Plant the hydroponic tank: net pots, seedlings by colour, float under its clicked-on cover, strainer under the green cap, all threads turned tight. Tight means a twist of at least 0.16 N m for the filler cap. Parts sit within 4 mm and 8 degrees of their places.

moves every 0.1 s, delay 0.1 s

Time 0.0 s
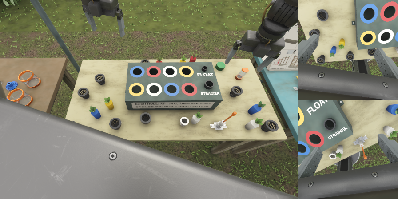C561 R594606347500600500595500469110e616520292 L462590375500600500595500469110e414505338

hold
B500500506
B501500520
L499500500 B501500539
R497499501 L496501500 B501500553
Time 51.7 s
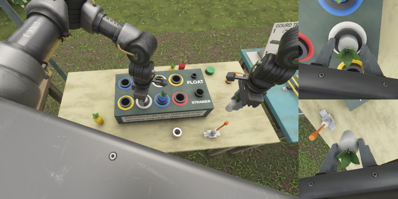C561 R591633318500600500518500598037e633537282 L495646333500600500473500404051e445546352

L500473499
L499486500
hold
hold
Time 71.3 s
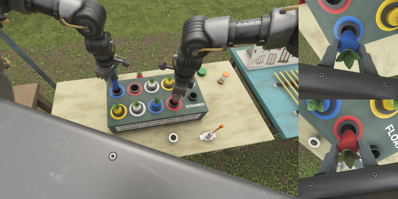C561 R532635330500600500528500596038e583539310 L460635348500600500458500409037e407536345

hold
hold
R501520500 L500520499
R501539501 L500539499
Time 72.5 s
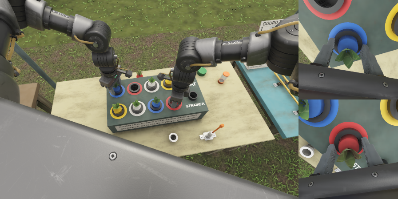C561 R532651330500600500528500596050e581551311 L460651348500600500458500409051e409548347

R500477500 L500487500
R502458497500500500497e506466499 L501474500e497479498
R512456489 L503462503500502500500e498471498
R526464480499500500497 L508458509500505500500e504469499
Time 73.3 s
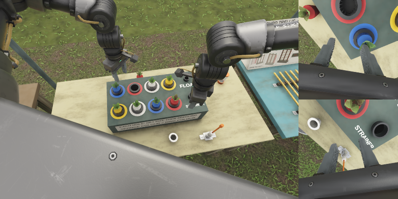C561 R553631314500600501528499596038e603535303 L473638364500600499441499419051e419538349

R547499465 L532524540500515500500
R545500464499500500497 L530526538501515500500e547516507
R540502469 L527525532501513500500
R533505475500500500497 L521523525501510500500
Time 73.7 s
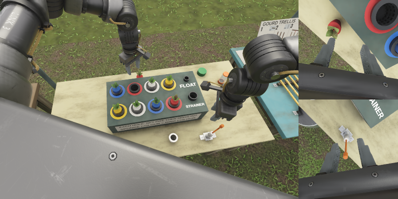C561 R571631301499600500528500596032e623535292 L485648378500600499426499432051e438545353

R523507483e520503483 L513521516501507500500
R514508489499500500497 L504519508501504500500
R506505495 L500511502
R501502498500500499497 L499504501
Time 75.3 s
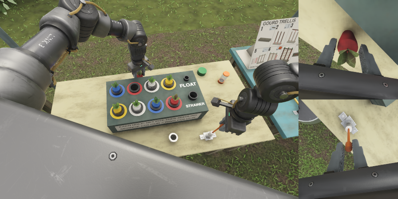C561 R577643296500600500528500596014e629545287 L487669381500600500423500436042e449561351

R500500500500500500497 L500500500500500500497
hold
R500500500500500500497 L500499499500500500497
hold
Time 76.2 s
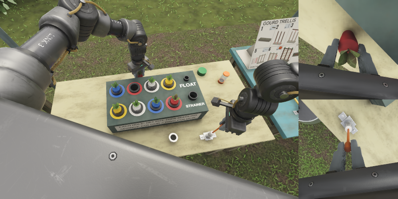C561 R577640296500600500528500596012e629543286 L487663381500600500423500436037e448559351

R497464503 L499448497500497499500e484460504
R494457507 L498444491500493500500e482459502
R488457518 L497446482500491500500e477461500
R483463527 L496452472500491500500
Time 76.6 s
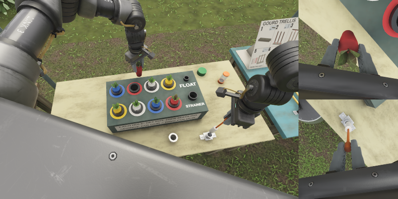C561 R574625300500600500528500596012e627530287 L487643378500600501428501430037e440542352

R479468533 L494463461499491500500
R478471535 L492473454499491500500
R480476532e475480511 L492487454499491500500
R483482527 L494499460499493500500e490497498
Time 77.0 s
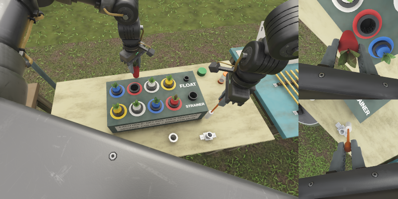C561 R566613314500600499529501596012e617520292 L484631360501600501438501421037e430535351

R487488521 L496507471499495500500e496503500
R492492515 L498510482499497501500
R496497508 L499509492499498501500
hold
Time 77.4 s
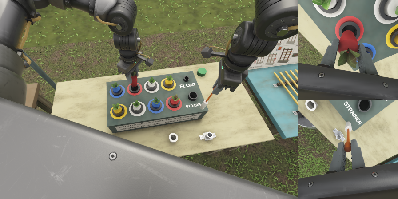C561 R562610321500600500528500596012e612518294 L482635352500600500443500418037e429537351

L500500499
R500499499
hold
hold
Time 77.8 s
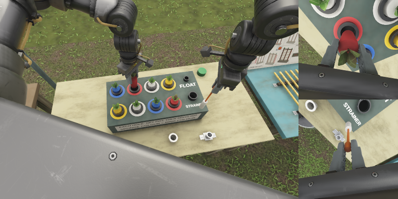C561 R562609321500600500529500596012e612518294 L482635352500600500443500418037e429537351

L500520500
L500539500
L499540500
L500527500
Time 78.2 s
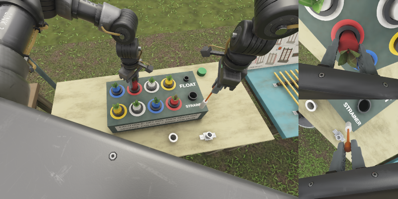C561 R562610321500600500529500596012e612518294 L482647352500600499443499418037e431546352

L500514499
L500506499501500499514
hold
L499500500500500500500
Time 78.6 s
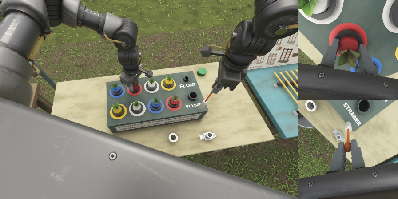C561 R562609321500600500529500596012e612518294 L482651352501600500443501418051e431549352

L500500500
R500500501 L500499500
R499500505 L500492500
R498500510 L500484500
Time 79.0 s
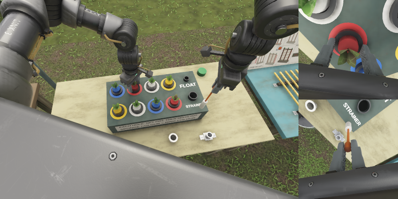C561 R561610322500600500529500596012e611518294 L482650352500600500443500418051e430548352

R496499516 L500474500e499479499
R495498522 L501468497
R494497529 L508466488
R492497534501500500500 L517469475
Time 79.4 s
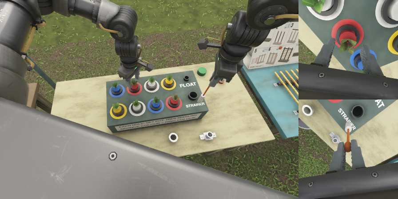C561 R559608333500600499529501596012e607518297 L485635348501600500443501418051e430538351

R492497535 L525479464
R492496536 L529489458
R492496536 L531496455e544497500
R492497536 L532500454e549500498
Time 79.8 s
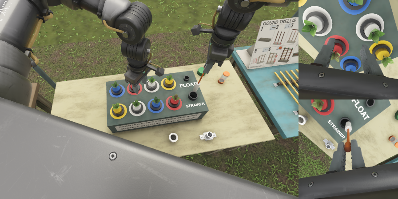C561 R555607348499600500528501596012e595519302 L497631331500600500443500418051e444535351

R493498536 L531505455e550505496
R492499536 L530510455
R493501531 L529516458
R494503525 L527522461
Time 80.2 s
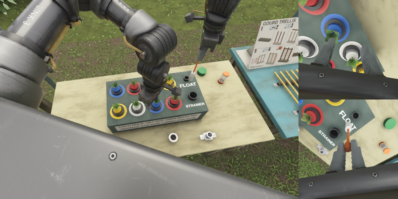C561 R553606360499600500528500596012e581521307 L508635314500600500443500418051e466539349

R496506517 L521527470
R498507510 L514529479
R499505505 L507526489
L502520496
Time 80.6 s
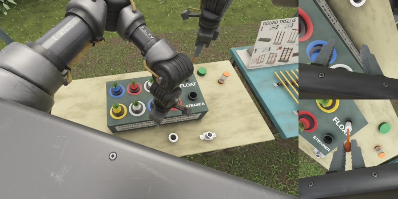C561 R552609366500600500528500596012e574525309 L514646305500600500443500418051e478550345

L500510499
hold
hold
L500500500
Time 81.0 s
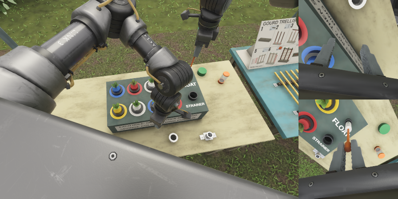C561 R552609366500600500528500596012e575525309 L514649305500600500443500418051e478553345

R500501500500500500506 L500500500
R500505500
R500511500
R500514500
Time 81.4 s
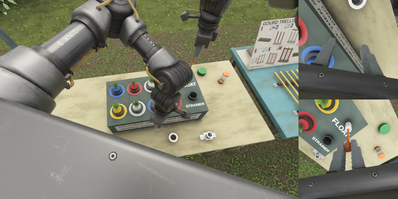C561 R552612366500600500528500596012e575526309 L514649305500600500443500418051e478553345

R500517500
R501528499
R501540500
R500548500
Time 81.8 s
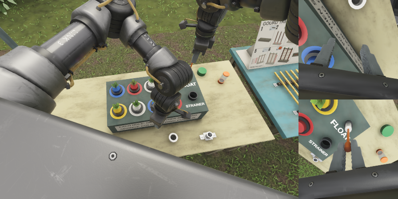C561 R552623366500600500529500596012e575534311 L514649305500600500443500418051e478553345

R499550500e494532503
R500539500
R500527499
R500516500
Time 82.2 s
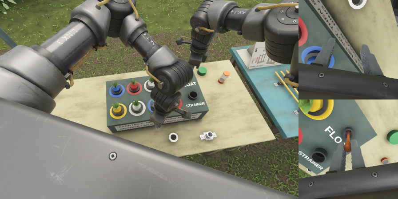C561 R552640366500600500529500596012e573544312 L514648305500600500443500418051e478552345

R499511499
R500505500
R500502500500500500511
hold
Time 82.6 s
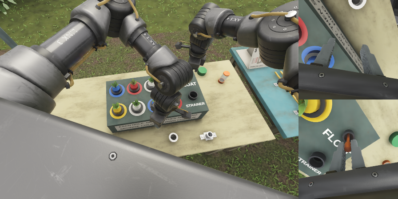C561 R552642366500600500528500596012e572547312 L514648305500600500443500418051e478552345

hold
hold
R500497500 L501500499
R501487500 L505501496
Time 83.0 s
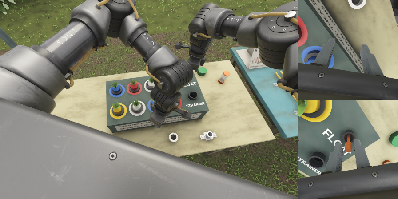C561 R552641365500600500528500596023e572547312 L515648304500600500443500418051e478552345

R503477499500499500522 L510503492e513501494
R516478490500496500500 L515507488e519503491
R531488481500491500500 L518511486e522509488
R543503475500489500500 L519515486
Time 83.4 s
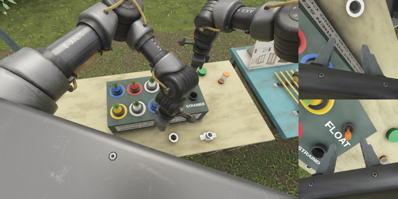C561 R561635361500600501520499598045e583539310 L521652300500600500443500418051e485555341

R547512473500488500500 L519516487
R547517472499487500500 L517518487
R545516473499487500500 L515518488
R540513475500489500500 L512517490
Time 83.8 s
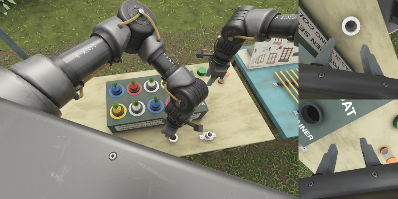C561 R580641349500600500502500600045e603539304 L528660294500600500443500418051e492562336

R534509479500491500500e533505484 L509515492
R526505484500494500500 L507512495
R519503489500496500500 L504509497
R509501495500497500500 L501505499
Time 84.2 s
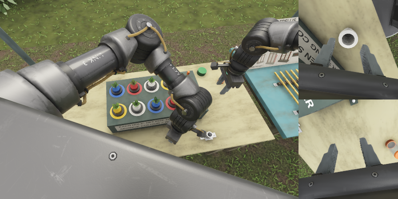C561 R589644343500600501494499600045e614540298 L530665293500600500443500418051e495566333

hold
R499499500
hold
hold
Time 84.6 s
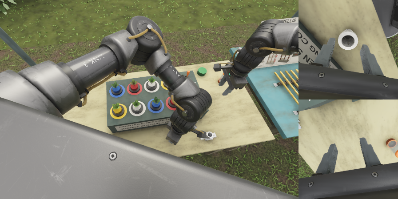C561 R590644343500600500493500600045e615540298 L530665292500600500443500418051e495567333

hold
L500509501500500500497
L500517501
L499516500
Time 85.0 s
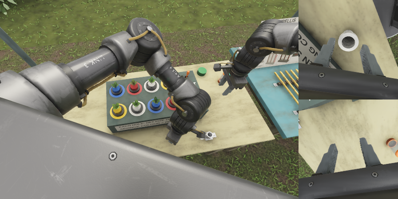C561 R590644343500600500493500600045e615540298 L530669293500600500443500418051e495570332

R500500500 L500510500e497512498
L500505500
L500502500
hold
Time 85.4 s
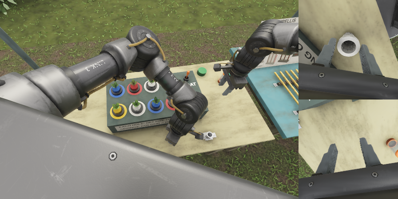C561 R590644343500600500493500600045e615540298 L530672293500600500443500418048e494573332

L500500500500500500497
hold
L500500499500500500497
hold
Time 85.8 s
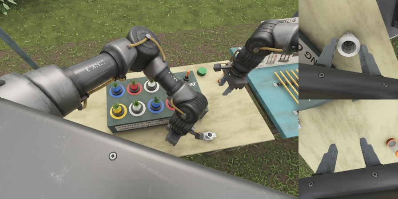C561 R590644343500600500493500600045e615540298 L530672293500600500443500418042e494573332

L499500500500500500497
hold
L500499500500500500497
hold
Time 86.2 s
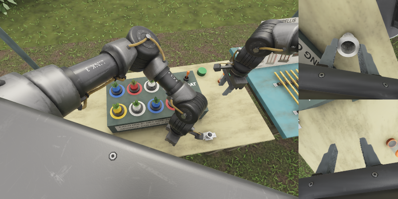C561 R590644343500600500493500600045e615540298 L530671292500600500443500418040e494573332

R502500499 L500498500
R511502493 L500489501
R522503486 L501478503
R535505479500499500500 L505468510
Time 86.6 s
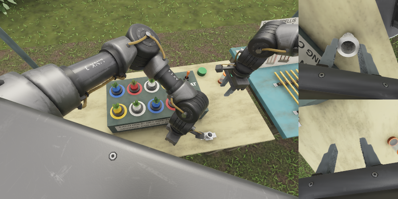C561 R595645340500600500493500600045e619540295 L531667293500600500443500418040e494570333

R544506474500498500500e536508472 L508462518
R548507471e538506468 L509459523
R548507471500499500500e536508466 L509460525
R548506472500498500500e533508465 L510460526
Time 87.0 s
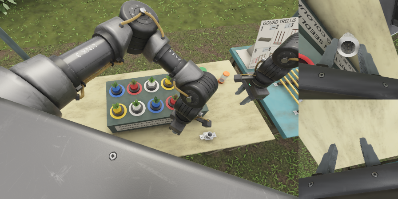C561 R613647329500600500490500600045e633543282 L534651302500600500443500418040e491556337

R548508471 L510461526
R548507472500498500500 L510460526e495461503
R547506473e523509467 L509461524e496454500
R542505475500499499500e520509469 L508465521
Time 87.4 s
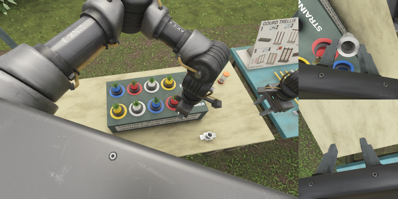C561 R634650317500600500488500599045e645546268 L538634313500600500443500418040e489539339

R534505479500499499500 L507471517
R526504484 L504477513
R518502490 L502484510
R509501495500500500500 L501492505
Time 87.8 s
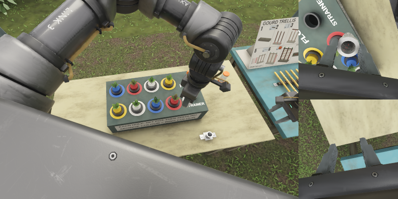C561 R646652310500600500487500599045e650547260 L541623319500600500443500418040e488531339

hold
L500500499
hold
hold
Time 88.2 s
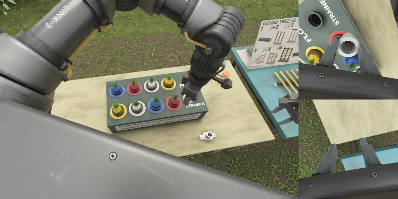C561 R646652310500600500487500599045e650547259 L541623319500600500443500418040e488530339

hold
B501500503
B503500514
R500500500 B507500530
R499500502 L498500502 B511500545
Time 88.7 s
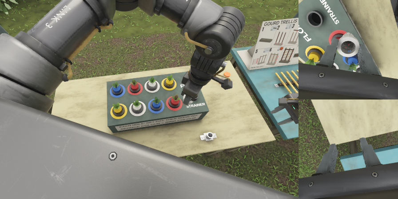C561 R646652310500600501487499599045e649547260 L540623319500600500443500418040e487531340

R498500504 L497501504 B514501556
B515501566
R498499502 B516501570
R498499500500499500500 B517501570
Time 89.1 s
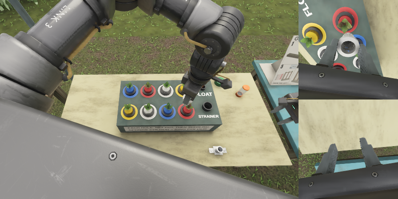C561 R646652310500600500487500599045e649547264 L540623319500600500443500418040e484530339

B517501569
B515501564
B513501554
B511501542
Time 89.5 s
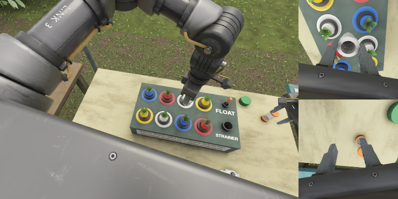C561 R646652310500600500486500599045e649547263 L540623319500600500443500418040e485530339

R501499497 B507500528
B503500513
R502499496500501500500 L502499497
hold
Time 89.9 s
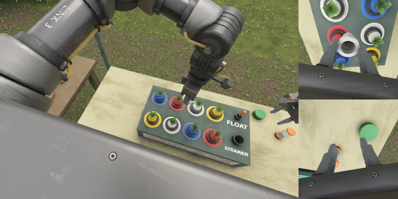C561 R646652310500600500486500599045e650547259 L541623319500600500443500418040e488531338

hold
L499500501
R499500501
hold
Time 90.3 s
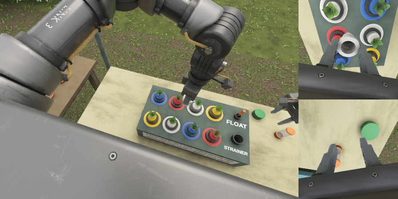C561 R646652310500600500486500599045e650547259 L541623319500600500443500418040e487530338

hold
R519504487500497500500
R538508476500495500500e511509476
R542508474500495500500
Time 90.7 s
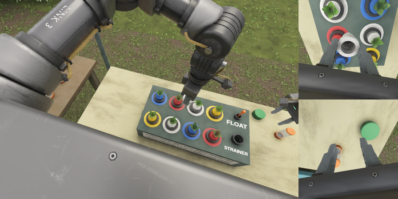C561 R654653305500600500483500599045e652549254 L541623319500600500443500418040e488530338

R536505478500496500500
R526504484500497500500
R517505489500498500500
R507504495
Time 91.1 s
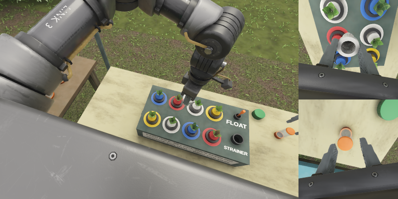C561 R665656298499600500478500598045e654551249 L540623319500600500443500418040e487531339

R502501498500499499500
hold
hold
R500517500500500500495
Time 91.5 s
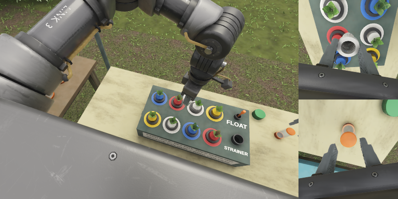C561 R666656297500600500477500597045e654551248 L541623319500600500443500418040e487531339

R500532500
R501532500
R501519501
R500509500
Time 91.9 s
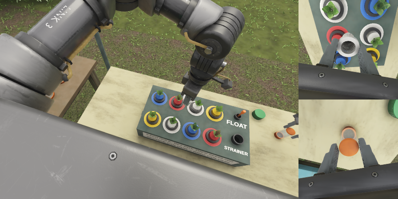C561 R667668297500600499477501597040e652558252 L540623319500600500443500418040e487531338

hold
hold
R499499500500500500495
hold
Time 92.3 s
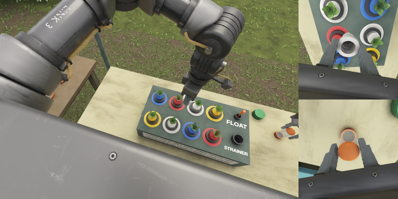C561 R667668297500600500477500597040e652559252 L541623319500600500443500418040e488531339

hold
R500500500500500500495
hold
R500500500500500500495
